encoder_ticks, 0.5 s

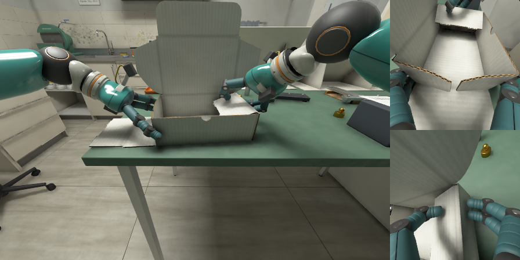R joints 45 39 -30 105 38 -64 145, 587 -112 56, 64 38 -66, 7 -90 -44, 41, tips 0 -29 129, 12 28 130, -12 29 130. L joints 50 43 -36 79 105 -64 29, 530 88 28, 6 -82 -57, -99 -12 7, 126, tips 0 88 138, 12 -86 140, -12 -84 141. Torso joints 476. Base. Head 0 32. Camera 197 0 201, 85 0 -52, 0 -100 0
2557,2487,1706,3238,2483,1323,3699,41,0,-29,129,12,28,130,-12,29,130,2621,2542,1643,2949,3246,1323,2379,126,0,88,138,12,-86,140,-12,-84,141,476,0,0,2048,2049,2407

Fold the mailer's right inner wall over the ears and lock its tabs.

2588,2464,1621,3233,2302,1271,3725,33,0,-26,128,12,25,130,-12,25,130,2623,2540,1642,2946,3247,1320,2376,126,0,86,139,12,-82,142,-12,-82,142,476,0,0,2048,2049,2407
